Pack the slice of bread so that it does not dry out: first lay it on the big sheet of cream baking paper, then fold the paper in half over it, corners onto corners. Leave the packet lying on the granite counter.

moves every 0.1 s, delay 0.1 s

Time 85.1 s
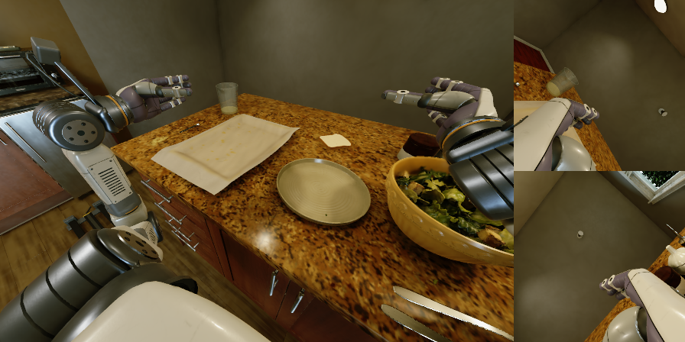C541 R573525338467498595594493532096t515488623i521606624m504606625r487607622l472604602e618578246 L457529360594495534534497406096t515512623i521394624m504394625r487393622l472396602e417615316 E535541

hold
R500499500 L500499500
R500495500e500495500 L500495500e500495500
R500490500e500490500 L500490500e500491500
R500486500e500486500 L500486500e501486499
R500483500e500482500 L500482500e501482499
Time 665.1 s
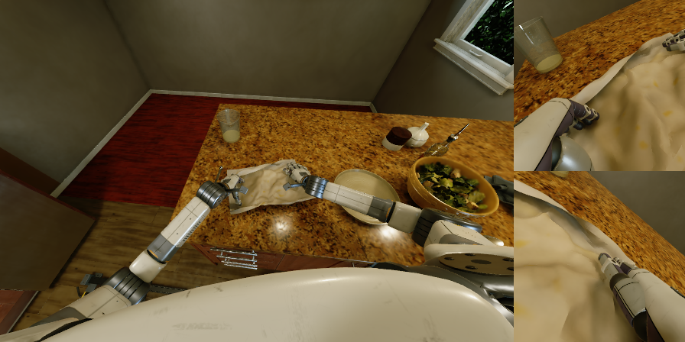C553 R543678363493599512491487599030t556604574i527644597m504654601r483644598l460623585e610606283 L481668347529596504496505400096t515507623i521396625m504395625r487395622l472398603e417630254 E491553

Rm496492508
hold
Rm496491509
Lr500501501
hold
Rm497491509r500501500
hold
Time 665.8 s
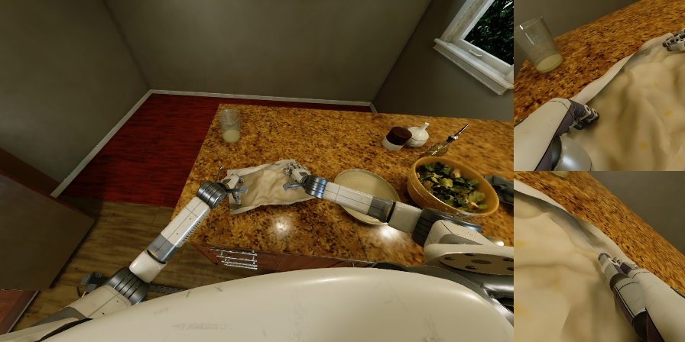C553 R543678364493599512491487599030t556604574i527644597m504654601r483645598l460623585e610606284 L481668347529596504496505400096t515507623i521396625m504395625r488395622l472398603e417630254 E491553

Rm497491510 Lr499501500
Rm497490510
Rr500499500
R501506500497501500500
R501506499r500501498
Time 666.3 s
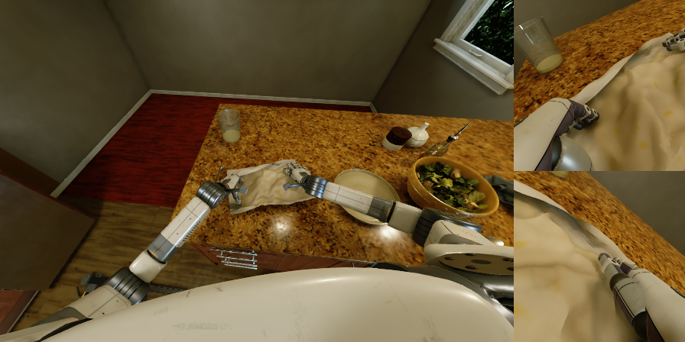C553 R543677364493599512491487599029t556604574i527644597m504653602r482644598l460623585e610606283 L481668347529596504496505400096t515507623i521396625m504395625r487395622l472398603e417630254 E491553

Rr500501499
hold
hold
hold
Rm498490510 Lr500501500
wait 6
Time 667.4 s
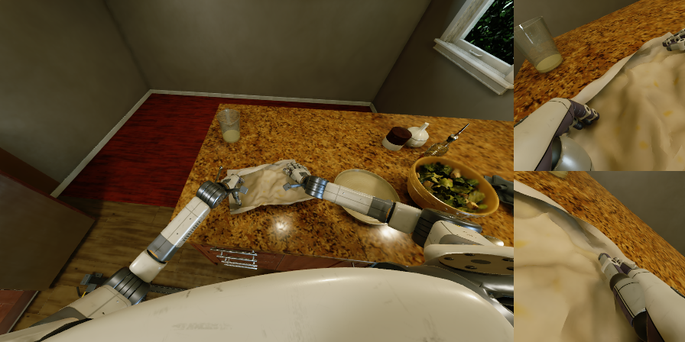C553 R543677364493599513491487599029t556604574i527644597m504654602r482645597l460623585e610606283 L481668347529596503496505400096t515507623i521396625m504395625r487395621l472398603e417630254 E491553

hold
hold
Rm498490510 Lr499501500
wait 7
Rm498490511 Lr500501501
hold
hold
Rm498491509
Rm498491510
hold
Rm498491509
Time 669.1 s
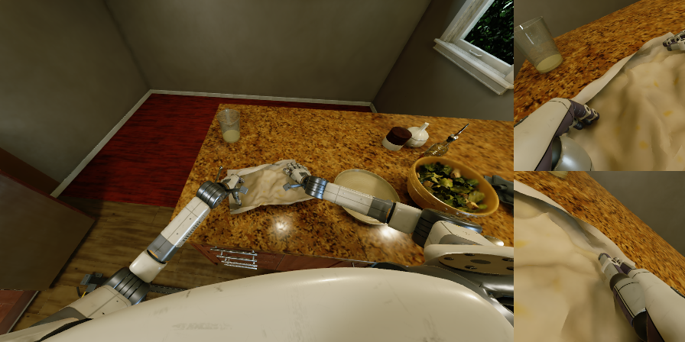C553 R543677364493599513491487599029t556604574i527644597m504654602r482645597l460623585e610606283 L481668347529596504496505400096t515507623i521396625m504395625r488395622l472398603e417630254 E491553

Rm498490510r500499501
Rm498491509
Rm498491509
Rm498491508
Lr500501500
Rm498490509
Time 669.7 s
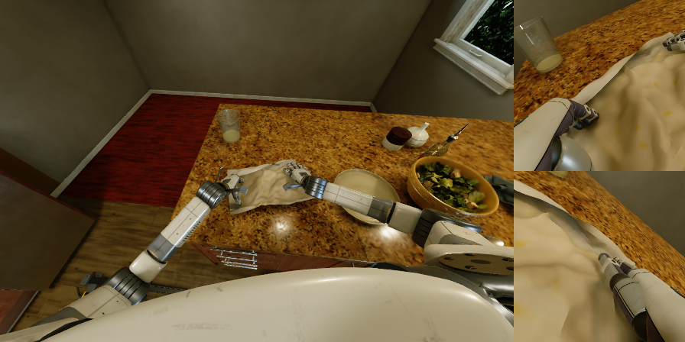C553 R543677364493599513491487599029t556604574i527644597m504654602r482644598l460623585e610606283 L481668347529596504496505400096t515507623i521396625m504395625r488395622l472398603e417630254 E491553

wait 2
Rm498489510
Rm498489511
Rm498490510 Lr499501500
R501505499
R500499498495500500500m498489511
R500490497494500500500
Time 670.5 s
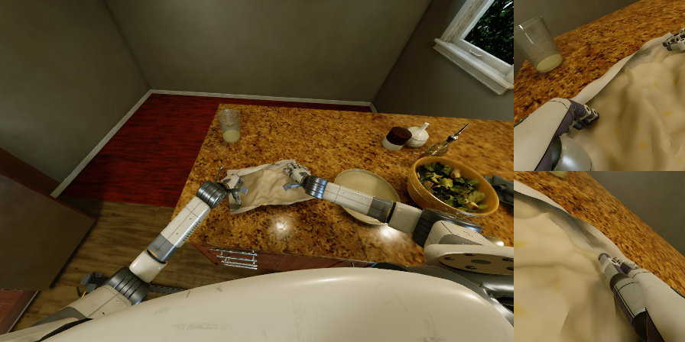C553 R543677363493599511491488599029t556604574i527644597m504652603r482644598l460623585e610605283 L481668347529596503496505400096t515507623i521396625m504395625r487395621l472398603e417630254 E491553

R499484497493499500500
R498482497493499499500m500495505
R493480495493498499500m501500500
R488480492493496499500m501507493
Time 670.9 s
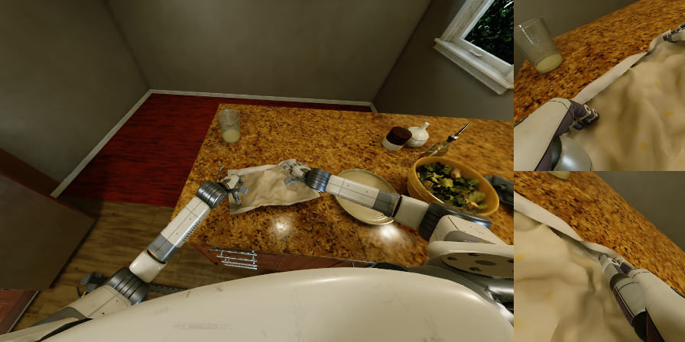C553 R542669361494600503489496599024t556604574i527644597m503644612r482644598l460623585e612601286 L481668347529596504496505400096t515508623i521396625m504395625r487396621l472398603e417630254 E491553

R481480489492494498500m501509492
R476480486490493498500m501508492
R474481485489492498500
R475482485490492497500m500502497e489495519 Lr500500501
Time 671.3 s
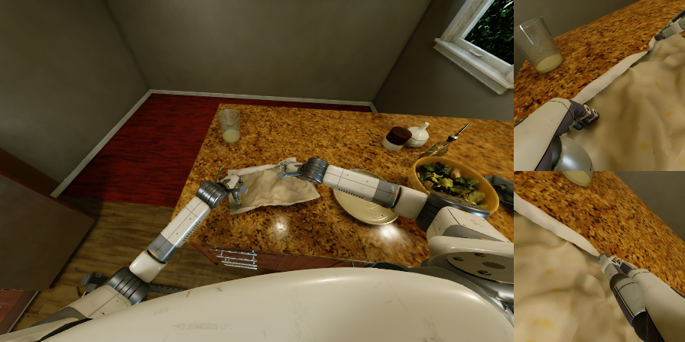C553 R533661354497599489480510597028t556604574i527644597m504652605r482644598l460623585e610598292 L481668347529596504496505400096t515508623i521396625m504395625r487396621l472398603e417630254 E491553

R475486486491492496500m500503497e487497519
R477491488492492495500
R480496490492492495500
R482498491493492495500m500501498
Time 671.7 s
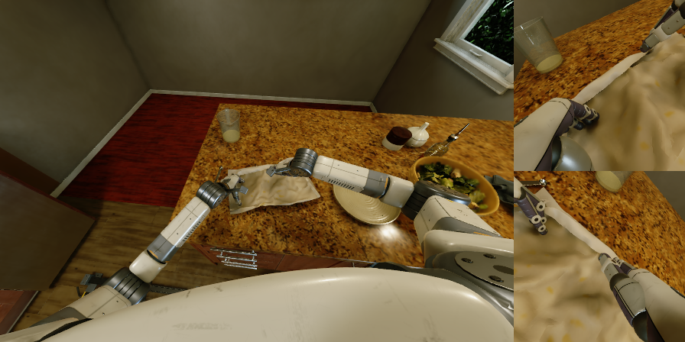C553 R524656348505597477470523592030t556604574i527644597m504654602r482644598l460623585e603598299 L481667347529596504496505400096t515508623i521396625m504395625r488395622l472398603e417630254 E491553

R488499494496494496500m500500499 Lr500500499
Rm500499500
hold
hold
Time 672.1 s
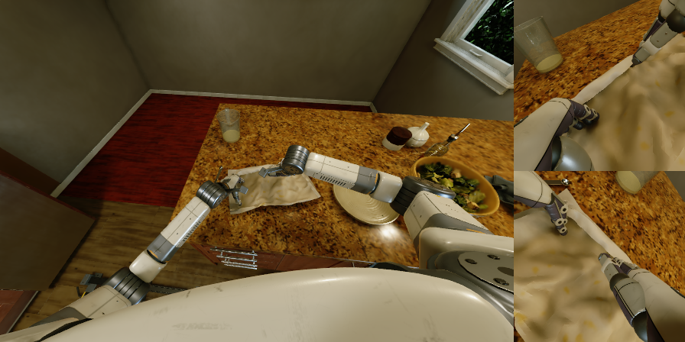C553 R521655346510596474466527590029t556604574i527644597m504653602r482644598l460623585e600598301 L481668347529596503496505400096t515508623i521396625m504395625r488395621l472398603e417630254 E491553

R500501501
Lm499501500
hold
Lr500500501
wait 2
Lr499500500
hold
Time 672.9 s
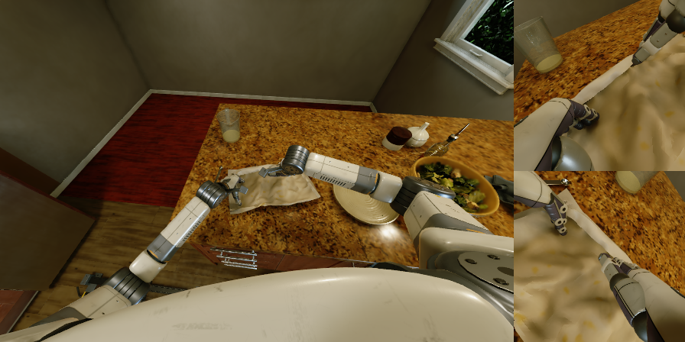C553 R521656346510596474466527590029t556604574i527644597m504653602r482644598l460623585e600598301 L481668347529596504496505400096t515508623i521396625m504396625r488395622l472398603e417630254 E491553

hold
hold
Lm501500500
hold
hold
hold
hold
hold
hold
hold
hold
hold
hold
Lr499501500
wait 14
Lr500501501
hold
hold
hold
hold
hold
Lr499501500
hold
hold
hold
hold
hold
Lr500501500
hold
hold
hold
hold
hold
hold
Lr499502500
hold
hold
hold
hold
Lm499500500r500501501
hold
hold
hold
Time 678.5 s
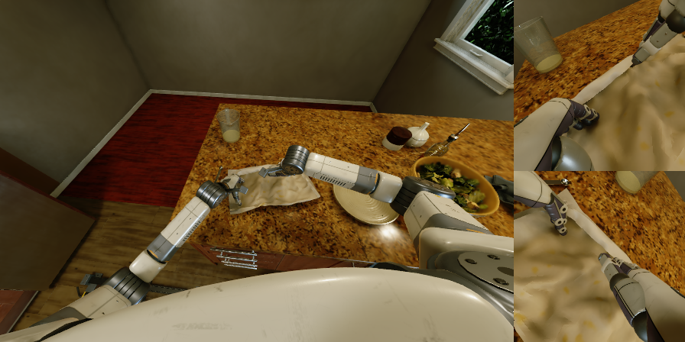C553 R521656346510596474466527590029t556604574i527644597m504653602r482644598l460623585e600598301 L481668347529596504496505400096t515508623i521396625m504396625r488396622l472398603e417630254 E491553

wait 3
R499507499502501500500 Lr499500500
R497513496504502500500
R496516495506502501500
R496515496506502501500
R497513499504503500500
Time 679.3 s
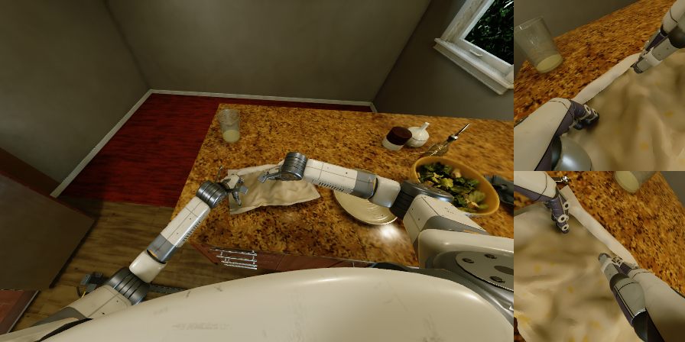C553 R520661345509598481468521592029t556604574i527644597m504653602r482644598l460623585e600602298 L481668347529596504496505400096t515508623i521396625m504396625r487395622l472398603e417630254 E491553

R496510504502502499500
R497507509501501498500
R498504512499501498500
R498502512497501498500
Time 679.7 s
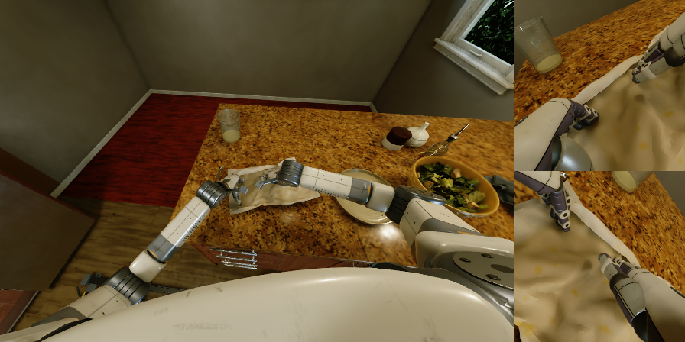C553 R518664347510598483471519594029t556604574i527644597m504653602r482644598l460623585e597604299 L481668347529596504496505400096t515508623i521396625m504396625r487395622l472398603e417630254 E491553

R499500512496501498500 Lr500500501
R498497512494500497500i499499500
R498495511492500497500
R498493510491500498500i499500499
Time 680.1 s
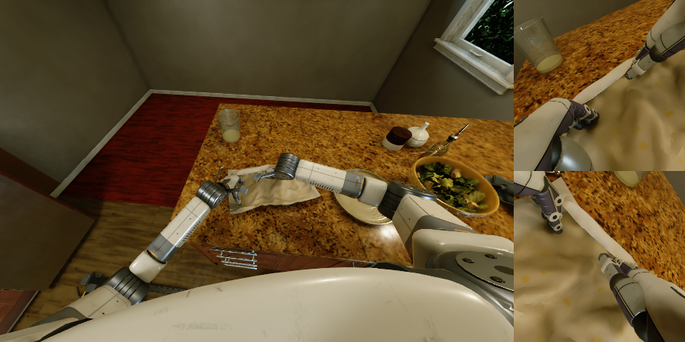C553 R518663351513596476472527592029t556604574i527643597m504653602r482644598l460623585e592603304 L481667347529596504496505400096t515507623i521396625m503396625r487395622l472398603e417630254 E491553

R498493509490500498500 Lr500500499
R499495510492500498500
R499497511494500498500i501500500
R499499511e492494508
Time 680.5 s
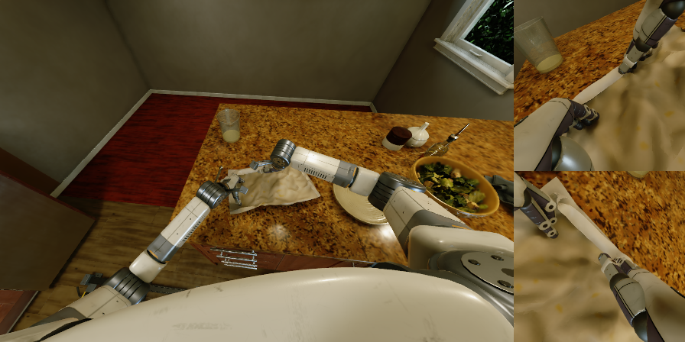C553 R518661354516592464473539588029t556604574i526643596m504653602r482644598l460623585e588601308 L481668347529596504496505400096t515508623i521396625m504396625r487395621l472398603e417630254 E491553

R499500511 Lm501500500
R500501511500500500500m500501500
R500501511
hold
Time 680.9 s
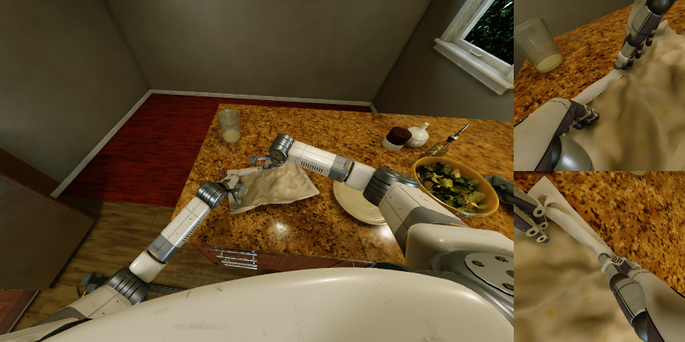C553 R517661359516591462473541587029t556604574i527643596m504654602r482644598l460623585e585600310 L481668347529596504496505400096t515508623i521396625m504396625r487395621l472398603e417630254 E491553

R499500503
hold
hold
Rm500500499
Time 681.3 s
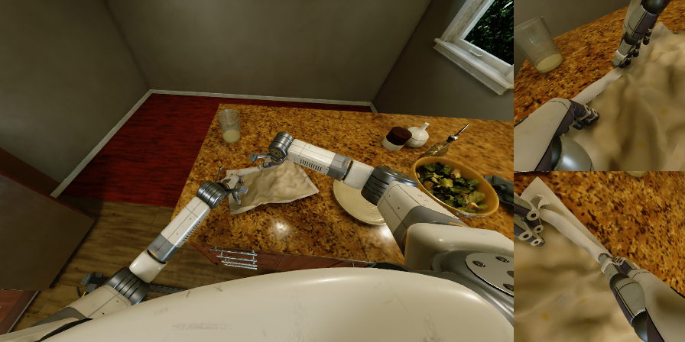C553 R517661360516591463473540587029t556604574i527643596m504653603r482644598l460623585e585599311 L481668347529596503496505400096t515508623i521396625m504396625r487395621l472398603e417630254 E491553

hold
Lm499500500r500501501
hold
hold
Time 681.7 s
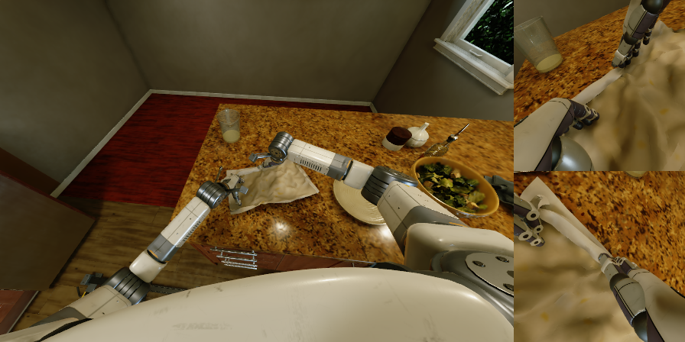C553 R517661360516591463473540587029t556604574i527643596m504653602r482644598l460623585e585599311 L481668347529596504496505400096t515508623i521396625m504396625r487395622l472398603e417630254 E491553

R500501501
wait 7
Lr500501500
hold
hold
hold
hold
Lm501500500
